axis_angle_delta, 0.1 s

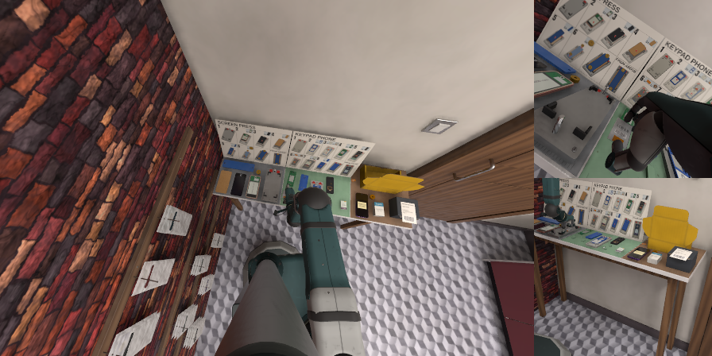R 77 514 50, -11 30 -95, 25 93 27, 24, tips 17 20 107, 16 73 108, 6 44 65. Base. Head 85 69. Camera -55 229 1077, 3 36 -93, 100 -8 0

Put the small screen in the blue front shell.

position: 0.0 0.0 0.0; rotation: -0.49 -0.86 0.10 0.1; gripper: 0.9; thumb: 0.0 0.2 -0.1; index: 0.0 -0.4 -0.1; middle: 0.0 0.0 0.0
base: 0.2 0.0 0.0
head: -0.1 0.0
